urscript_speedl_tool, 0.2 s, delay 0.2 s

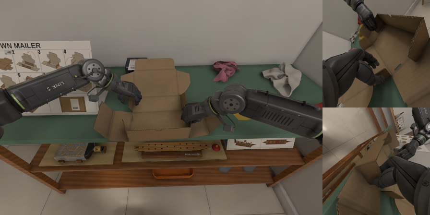R 108 446 359, 0 94 34, -100 0 1, 0, tips 12 31 104, 16 42 105, 4 41 104, -11 39 102, -23 40 92. L -126 416 437, -2 97 24, -100 -1 -3, 32, tips 12 -17 104, 18 -61 105, 3 -61 105, -10 -60 102, -24 -62 92. Base. Head -2 45. Camera 488, 0 71 70, 100 0 0

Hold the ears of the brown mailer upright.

speedl(in_tool([0.000, 0.000, 0.000, 0.00, 0.00, 0.00]), a=5) # right
rq_move(255) # right
set_thumb([0.000, 0.000, 0.000]) # right
set_index([0.000, 0.000, 0.000]) # right
set_middle([0.000, 0.000, 0.000]) # right
set_ring([0.000, 0.000, 0.000]) # right
set_little([0.000, 0.000, 0.000]) # right
speedl(in_tool([0.000, 0.000, 0.000, 0.00, 0.00, 0.00]), a=5) # left
rq_move(153) # left
set_thumb([0.000, 0.000, 0.000]) # left
set_index([0.000, 0.000, 0.000]) # left
set_middle([0.000, 0.000, 0.000]) # left
set_ring([0.000, 0.000, 0.000]) # left
set_little([0.000, 0.000, 0.000]) # left
set_base([0.000, 0.000, 0.00])
set_head([0.00, 0.00])
